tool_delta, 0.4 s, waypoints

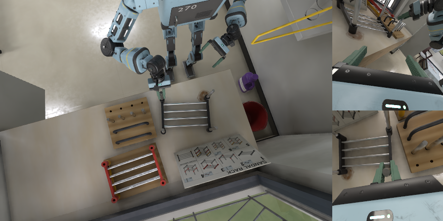R -30 1030 248, 10 84 -54, -98 0 -18, 17. L 242 1077 490, -70 24 -67, -71 -37 60, 110. Base. Camera 1190, -1 99 16, 100 1 0

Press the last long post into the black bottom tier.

R486500521500500500484 L500500500 B500500500
